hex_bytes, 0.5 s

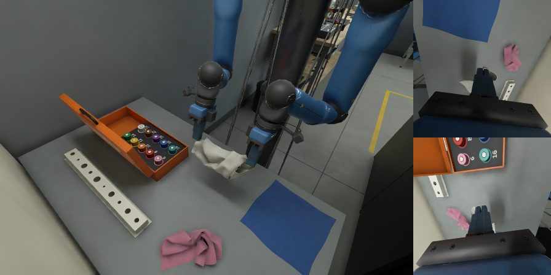R -15 492 528, -18 96 -22, 54 28 79, 1. L 162 482 406, -18 96 -22, -61 -28 -74, 2. Base. Camera 701, 3 69 73, 100 -4 0

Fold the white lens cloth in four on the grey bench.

8A99135B58DF80B8E9FFE7957B95D47377FC7FFFC3800800800
